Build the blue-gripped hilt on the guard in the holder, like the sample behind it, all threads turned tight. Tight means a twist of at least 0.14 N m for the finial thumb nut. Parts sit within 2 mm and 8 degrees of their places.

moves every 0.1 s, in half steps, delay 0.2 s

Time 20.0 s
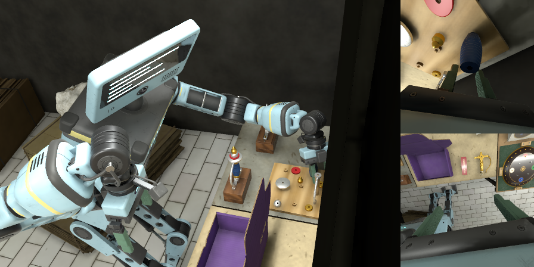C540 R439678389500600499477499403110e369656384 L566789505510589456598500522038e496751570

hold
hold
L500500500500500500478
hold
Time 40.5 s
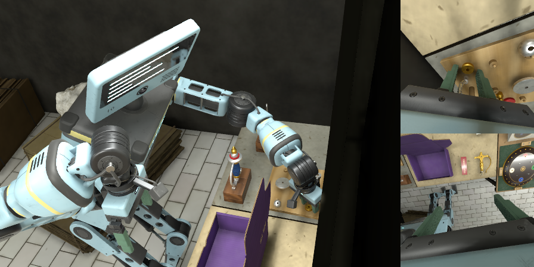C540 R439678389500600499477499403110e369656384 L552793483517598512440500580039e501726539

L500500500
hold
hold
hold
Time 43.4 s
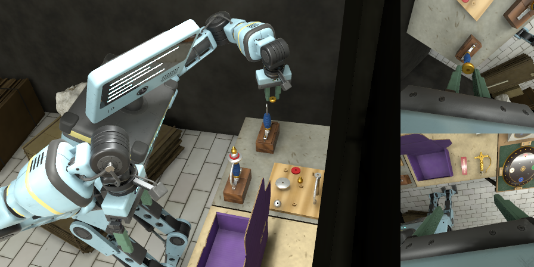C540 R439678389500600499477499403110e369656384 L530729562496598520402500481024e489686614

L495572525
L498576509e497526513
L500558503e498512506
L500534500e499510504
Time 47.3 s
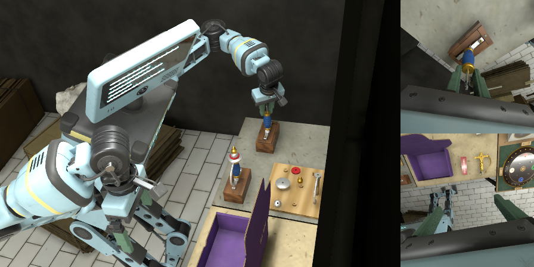C540 R439678389500600499477499403110e369656384 L526760574494598520404500471024e484699624

hold
hold
hold
L500494500
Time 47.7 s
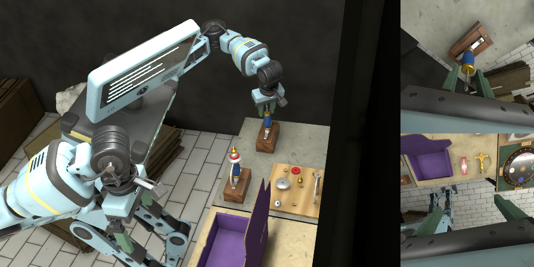C540 R439678389500600499477499403110e369656384 L526761574494598520404500471035e484699624

L501474496
L505452488500496500500
L512448473498478499500
L516456459497458497500
L520476447497440497500e529478459
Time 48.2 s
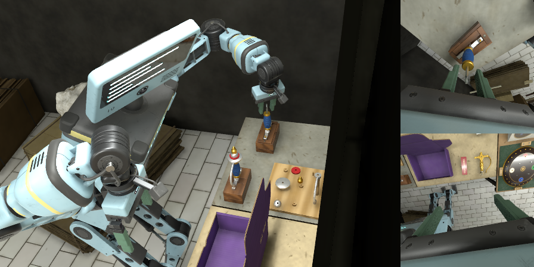C540 R439678389500600499477499403110e369656384 L527754572494598520405500468035e486696622

L523496438497428497500
L525506432495424496500
L526512431497424495500
L527514429497424495500
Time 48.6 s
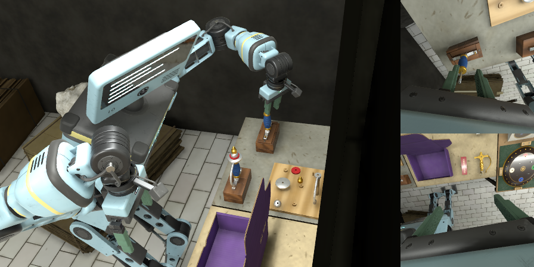C540 R439678389500600499477499403110e369656384 L532750560488598512430500428035e492694613

L529514428497422495500e528498450
L529514428498422493500e525496451
L530514429501424493500e522498448
L530516429501424493500e522504448
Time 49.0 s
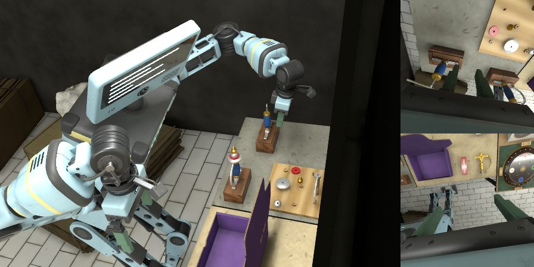C540 R439678389500600499477499403110e369656384 L538752545487599503481500402035e499693602

L532512430501424493500e519502448
L532514430502422494500e517502444
L532514430502422494500e517496436
L530512432502424494500
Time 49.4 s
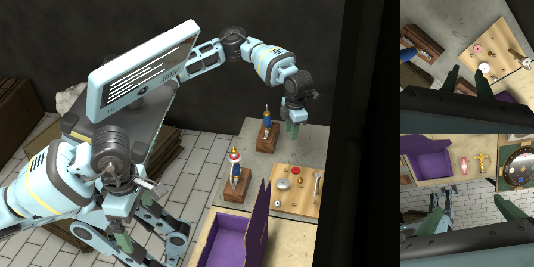C540 R439678389500600499477499403110e369656384 L545755529491600497538501407035e503694590

L530512432504424493500
L529518433505424497500
L530514432505422497500
L527516436505424497500e502504416
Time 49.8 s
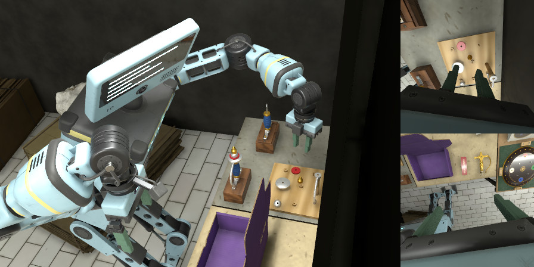C540 R439678389500600499477499403110e369655384 L552758514497600497582500443035e507695574

L526520441505428497500
L521520453503446497500
L514522467503468497500
L507518485501486498500
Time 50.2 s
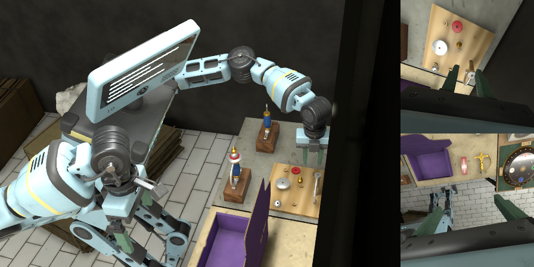C540 R439678389500600499477499403110e369656384 L558762501499600499600501494035e507698556

L504508495
hold
hold
L501512498500500500500
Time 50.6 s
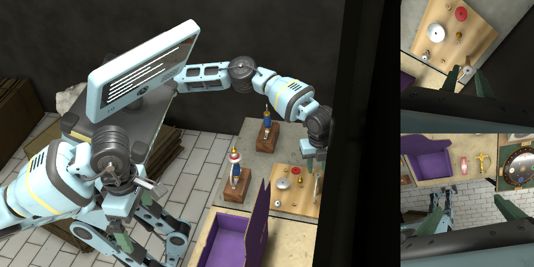C540 R439678389500600499477499403110e369656384 L559765498500600500600500504035e506700553

L505522497
L504526498
L501522498
L500516500
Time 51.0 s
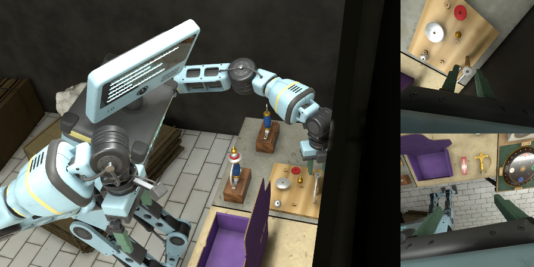C540 R439678389500600499477499403110e369656384 L560768497500600500600500504035e506702551

hold
hold
L500498500500498500478
hold
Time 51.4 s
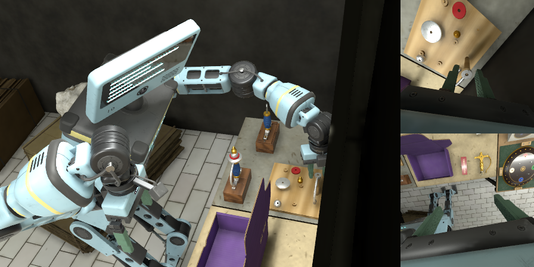C540 R439678389500600499477499403110e369656384 L560771497500600500600500504035e506704551

L500500500500500500500
hold
hold
hold
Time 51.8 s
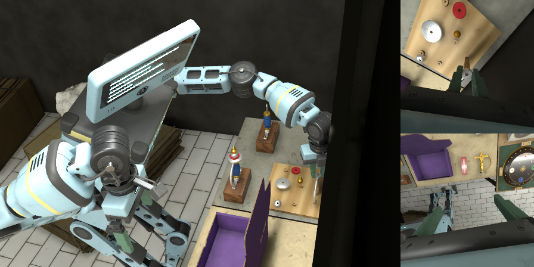C540 R439678389500600499477499403110e369656384 L560771497500600500600500505020e506703551

L500474500500500500490
L498448506
L488434534
L473442564e501444589
L466456586e497446607
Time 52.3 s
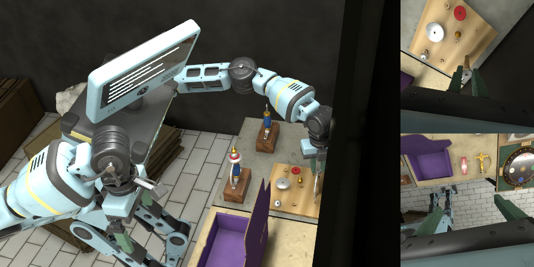C540 R439678389500600499477499403110e369656384 L559762500500600500600500505020e507698556

L459470596
L458476601
L460478599502498501500
L460476602
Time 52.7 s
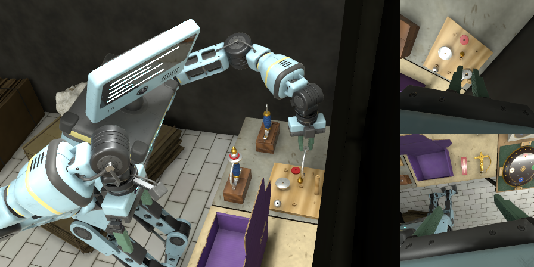C540 R439678389500600499477499403110e369656384 L551754520501600500600499505020e504689581

L458476601e461482600
L460476599e455484595
L460476599
L460478599
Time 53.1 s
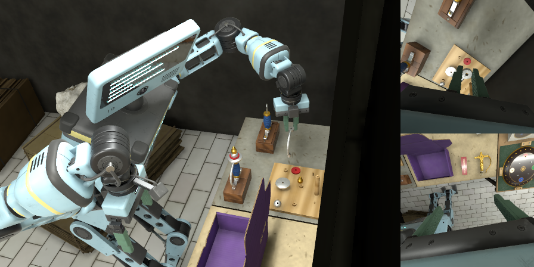C540 R439678389500600499477499403110e369656384 L542749541501600500600499506020e496685603

L458480601
L458486601
L461494597
L468502580
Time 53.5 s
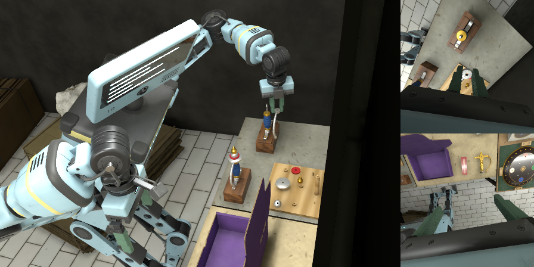C540 R439678389500600499477499403110e369656384 L532745563501600500600499506020e483688622

L476508558e458516541
L486508533
L496504515
hold
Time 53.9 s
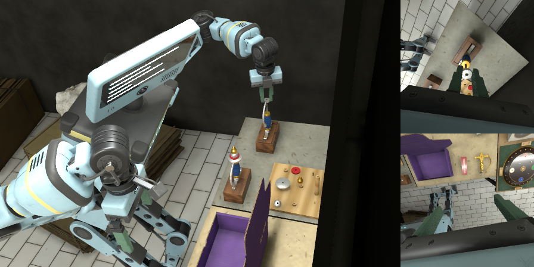C540 R439678389500600499477499403110e369655384 L527746576501600500600499506020e474692632

L500500500499498502500
hold
hold
L502502488499500502500
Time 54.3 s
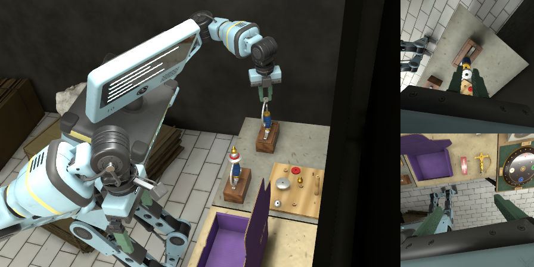C540 R439678389500600499477499403110e369656384 L527746577500600500600500506020e474692632

L502502478497500503500
L502502481
L500504490
L500510497
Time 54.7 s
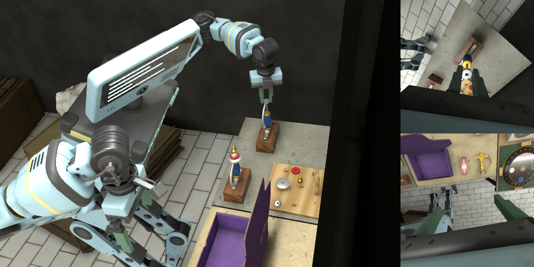C540 R439678389500600499477499403110e369656384 L527746573498600499600502506020e476691630

L500514500
L500522500
L500524500
L500516500
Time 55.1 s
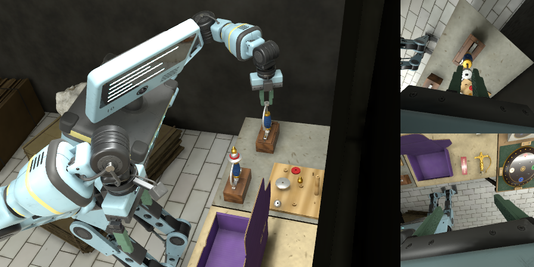C540 R439678389500600499477499403110e369656384 L527750573498600499600502506020e476692630

hold
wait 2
L498504496
L497504495
L499504502
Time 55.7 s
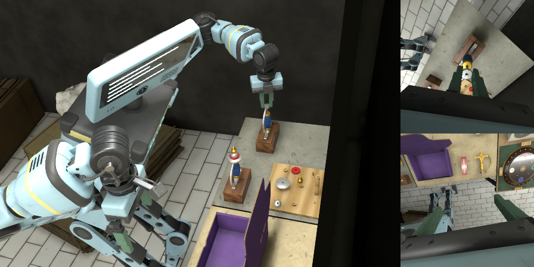C540 R439678389500600499477499403110e369656384 L527751573499600499600501507020e476693630

L502504507
hold
L500502500
L498502496
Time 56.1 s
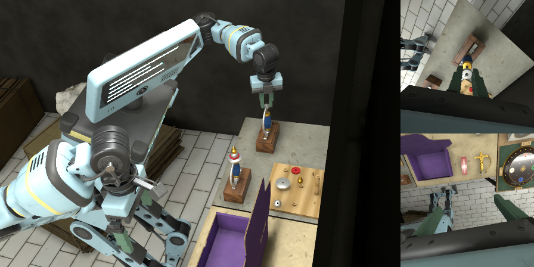C540 R439678389500600499477499403110e369656384 L527752573498600499600502506020e476693631

hold
hold
hold
L500508500500496500500
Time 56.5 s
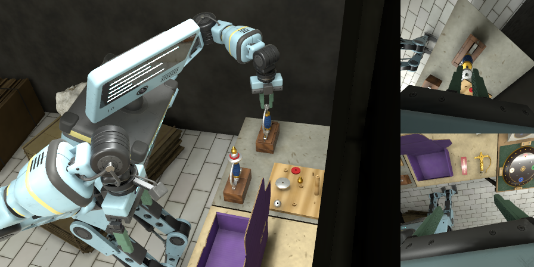C540 R439678389500600499477499403110e369656384 L527752573498600499600502506020e476693630

L500516500500494500500
L500518500
L500514500
L500512500
L500512500
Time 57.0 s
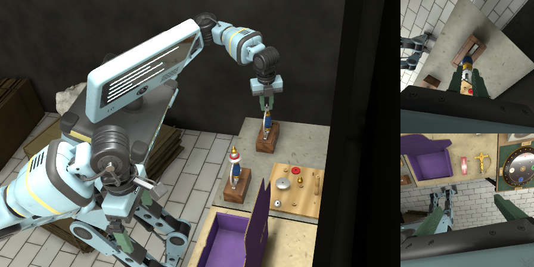C540 R439678389500600499477499403110e369656384 L527755573498600499600502509020e477694630

hold
hold
hold
L500508500
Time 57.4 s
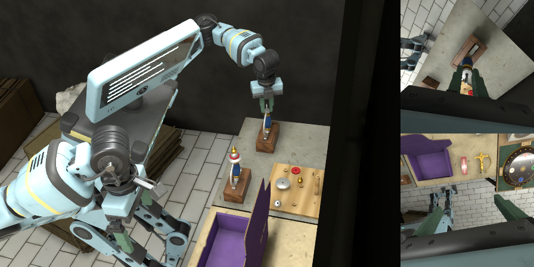C540 R439678389500600499477499403110e369656384 L527757573498600499600502509020e477695630

L500514500
L500512500
hold
hold
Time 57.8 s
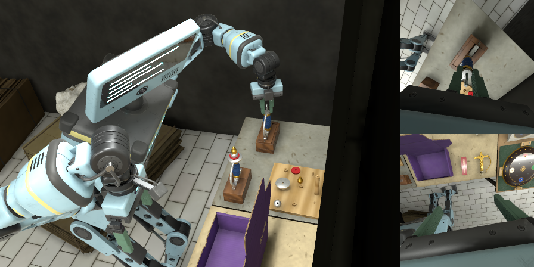C540 R439678389500600499477499403110e369656384 L527759573499600499600501509020e477695630

L499502502499500502511
Le496492502
L500502500
hold
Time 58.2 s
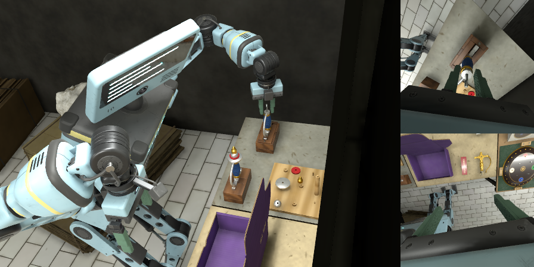C540 R439678389500600499477499403110e369656384 L527759573498600498600502509031e477695630

L500486497
L501462493
L502458473501510498533
L505478447501530498500
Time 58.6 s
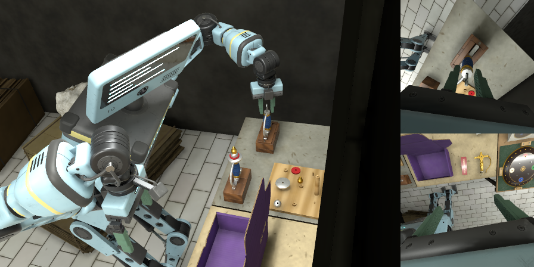C540 R439678389500600499477499403110e369656384 L527754572498600498600502508031e477693630

L506506424500546500500
L507532413500552500500
L508548408500554500500e557494431
L507552407498554499500
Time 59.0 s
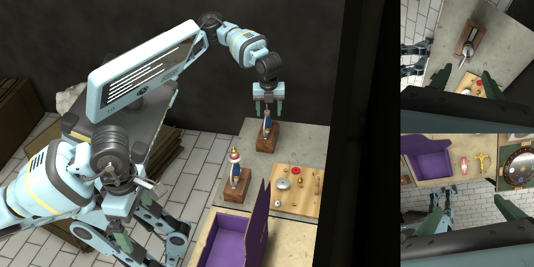C540 R439678389500600499477499403110e369656384 L528755558499600500598501479064e486691621

L505550409498554499500
L505550409500552500500
L508550405498552499500
L508552405498554499500e539522415
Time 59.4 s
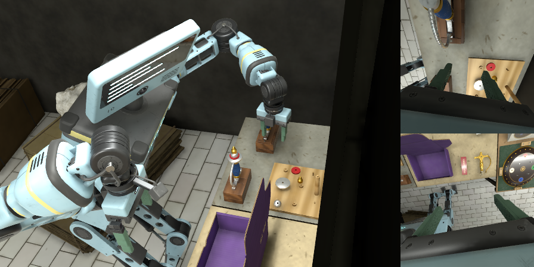C540 R439678389500600499477499403110e369656384 L530766537499600501582501442064e498693604

L505552409498554499500e533522413
L507554410498554499500
L507552423498546499500
L505544444498530499500
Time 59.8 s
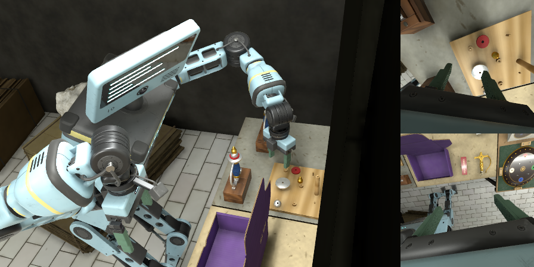C540 R439678389500600499477499403110e369656384 L532778517499600500552501414064e506699585

L501534470498516499500
L500518490
hold
L500500500
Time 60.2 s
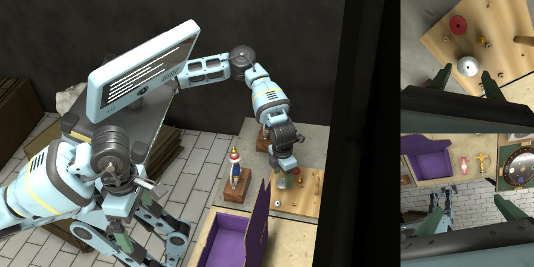C540 R439678389500600499477499403110e369656384 L533786509500600500538500407064e507704577

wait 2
L503510500
L503520500
L500526500
L500524500
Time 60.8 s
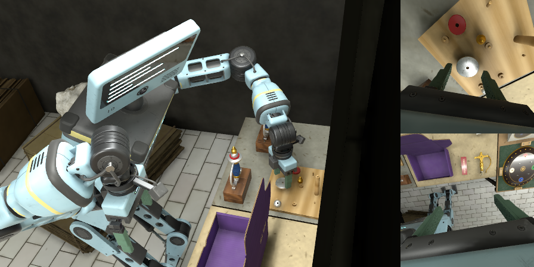C540 R439678389500600499477499403110e369656384 L533787509500600500538500408064e507705576

L500514500
hold
hold
L500500500500500500479
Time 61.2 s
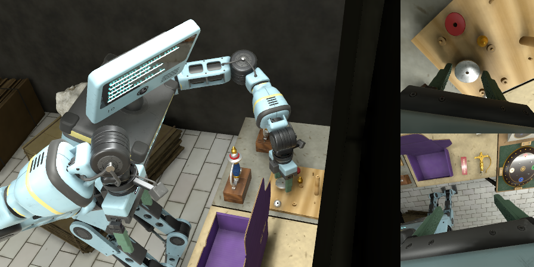C540 R439678389500600499477499403110e369656384 L533791509500600500538500408064e508707576

hold
hold
hold
hold
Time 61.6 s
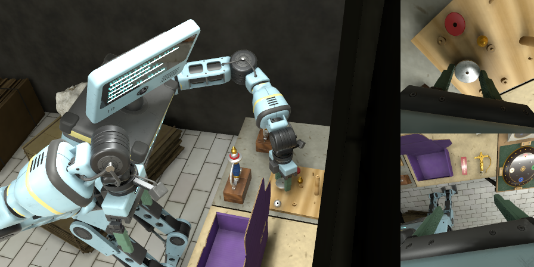C540 R439678389500600499477499403110e369656384 L533791509500600500538500408053e508707576

hold
L500476500e500482500
L502452504e498468509
L502438523500510500500e494462529
L498436543502522501500
L500438560502528501500
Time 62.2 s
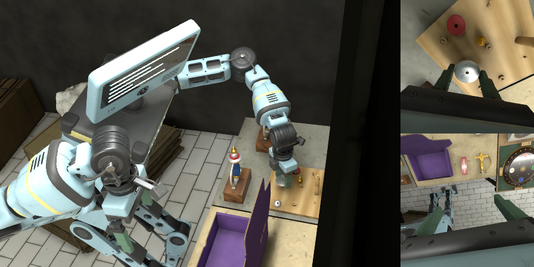C540 R439678389500600499477499403110e369656384 L533784510500600500537500407053e507702579

L502444569500532500500
L503448572499534502500
L503448572500534500500e474474569
L500448572502534501500e471476564
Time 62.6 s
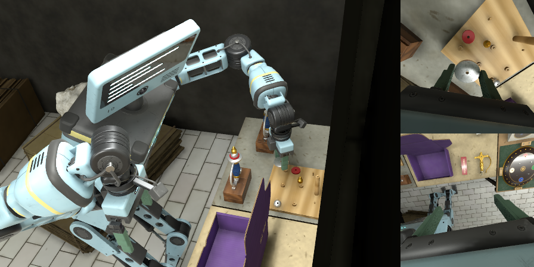C540 R439678389500600499477499403110e369656384 L533771523500600500516500401053e503696593

L500448572502534501500e469478560
L501446571500534500500
L503450572502534501500
L503450572502534501500
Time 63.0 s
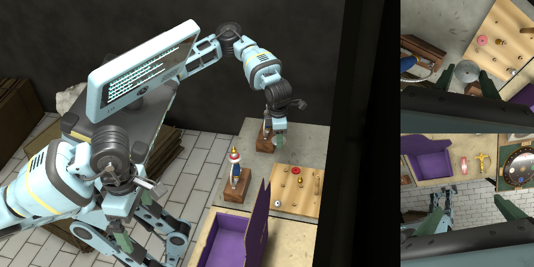C540 R439678389500600499477499403110e369655384 L533760539500600500490500400053e496691607

L501450571500534500500
L500458575500530500500
L500468578500524500500
L502482569500514500500
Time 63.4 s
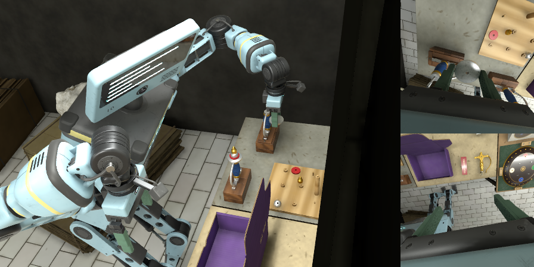C540 R439678389500600499477499403110e369655384 L533749555500600500465500406053e487691619

L502496554
L502502533502500501500e486500514
L501500514
hold
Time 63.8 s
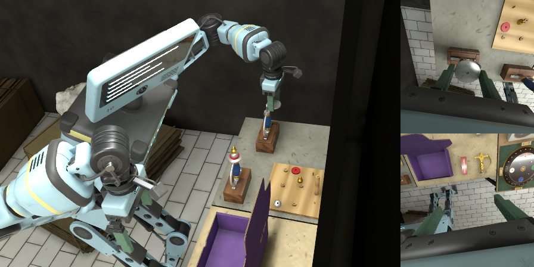C540 R439678389500600499477499403110e369655384 L533746569500600500457500410053e481692626

L500500500
hold
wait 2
L489500504
L477500509
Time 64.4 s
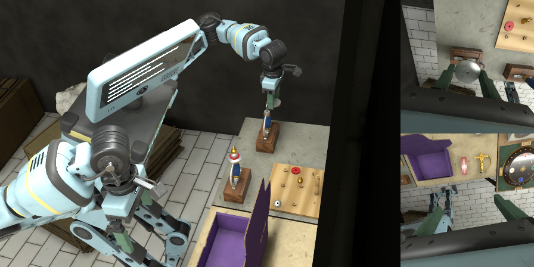C540 R439678389500600499477499403110e369656384 L533746570500600500457500410053e481692626

L474500512
L475502511
L484502507
L492504504
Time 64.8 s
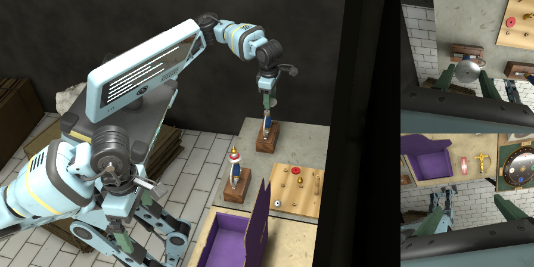C540 R439678389500600499477499403110e369656384 L529746571500600500457500410053e478694629

L496510502
L499516502
L500520500
L500524500
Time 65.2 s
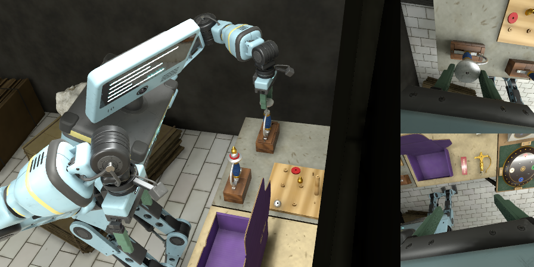C540 R439678389500600499477499403110e369656384 L527748572500600500457500410053e477695630

L500516500
hold
L500500500
hold
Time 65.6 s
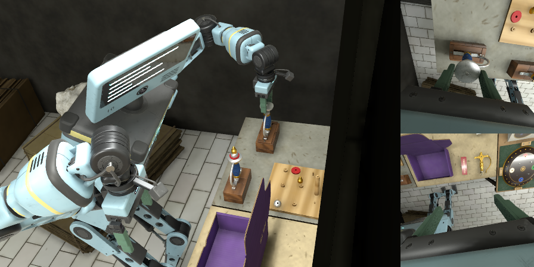C540 R439678389500600499477499403110e369656384 L527752572500600500457500410053e477696630

L500502500
L500512500
L500522500
L500524500
L500518500
L500510500
